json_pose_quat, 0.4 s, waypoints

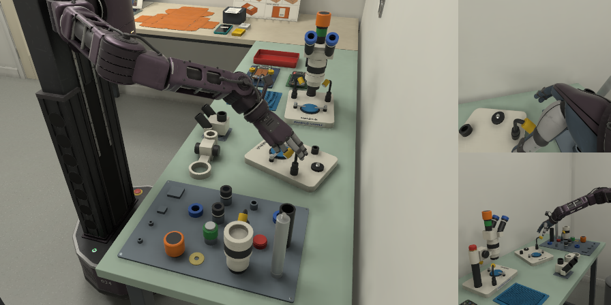R 665 -197 130, 31 43 -85, 77 -64 -4, 81, tips 13 -11 103, 20 89 104, 5 90 105, -9 34 55, -18 33 50. Base. Camera 732 -965 651, -23 78 -59, 96 28 0
{"arm": {"position": [0.665, -0.197, 0.130], "rotation": [0.135, -0.872, -0.404, -0.241], "gripper": 0.081, "thumb": [0.013, -0.011, 0.103], "index": [0.020, 0.089, 0.104], "middle": [0.005, 0.090, 0.105], "ring": [-0.009, 0.034, 0.055], "little": [-0.018, 0.033, 0.050]}, "base": [0.000, 0.000, 0.000]}

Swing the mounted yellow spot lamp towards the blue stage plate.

{"arm": {"position": [0.663, -0.197, 0.117], "rotation": [0.120, -0.897, -0.346, -0.248], "gripper": 0.054, "thumb": [0.013, 0.007, 0.105], "index": [0.020, 0.071, 0.105], "middle": [0.005, 0.076, 0.105], "ring": [-0.009, 0.034, 0.056], "little": [-0.017, 0.032, 0.051]}}
